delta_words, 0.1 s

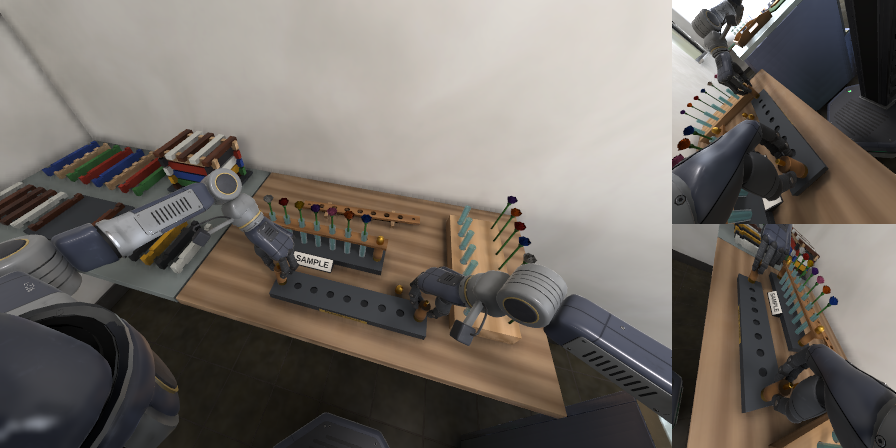R 196 547 261, 0 100 0, -61 0 79, 17, tips 15 31 124, 24 62 126, 6 64 125, -10 41 57, -21 40 52. L -141 547 360, 0 100 0, -90 0 43, 19, tips 15 -29 124, 23 -63 125, 6 -63 125, -10 -42 57, -22 -41 52. Base. Camera 631, 0 73 68, 100 0 0

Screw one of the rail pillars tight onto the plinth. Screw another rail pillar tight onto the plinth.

R right 1 away 1 cw 23 close 15t501509498i499493498m500495498r500500500l500500500 L right 0 cw 23 close 15t500494499i499504499m500503499r500500500l500500501 B500500500
